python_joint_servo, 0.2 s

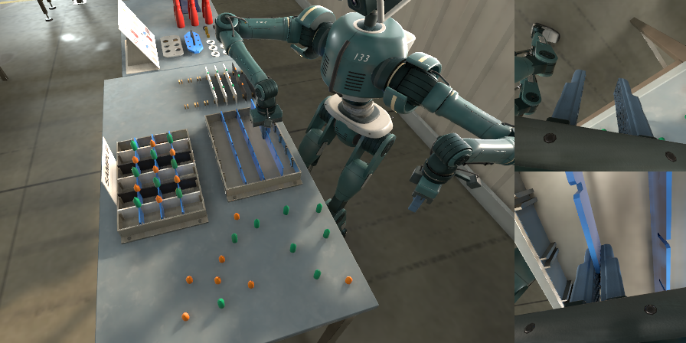R joints 97 37 -110 122 -94 74 17, 353 -117 65, -1 -1 -100, 93 -37 0, 4. L joints 128 106 -112 126 -89 108 -53, 275 444 175, 1 0 -100, 96 27 0, 32. Torso joints 413. Base. Camera 931 558 898, -40 -50 -76, -78 62 0
right.servo_j([1.688, 0.638, -1.928, 2.126, -1.635, 1.287, 0.292])
right.gripper.move(0.004)
left.servo_j([2.234, 1.852, -1.951, 2.193, -1.558, 1.878, -0.918])
left.gripper.move(0.032)
torso.move(0.413)
base.move(0.000, 0.000, 0.000)

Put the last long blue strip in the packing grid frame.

right.servo_j([1.675, 0.643, -1.936, 2.129, -1.659, 1.272, 0.296])
right.gripper.move(0.000)
